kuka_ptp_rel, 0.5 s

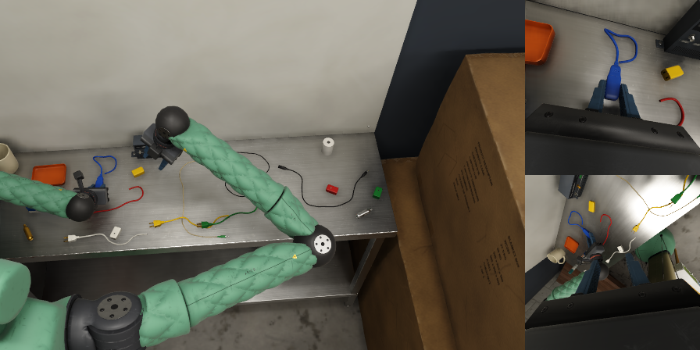R joints 64 67 -41 129 -76 94 -85, 584 -288 325, 8 37 -93, -55 -76 -35, 46. L joints 85 25 -111 123 25 -86 109, 676 -41 24, 74 -2 -67, -2 -100 1, 24. Torso joints 731. Camera -291 -546 1624, 53 -4 -85, -4 -100 2

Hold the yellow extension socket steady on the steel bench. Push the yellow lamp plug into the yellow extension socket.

L: PTP_REL {A1 -0.45, A2 -0.01, A3 -0.20, A4 -0.12, A5 -0.48, A6 -0.01, A7 0.16}
L: GRIP(39.2)
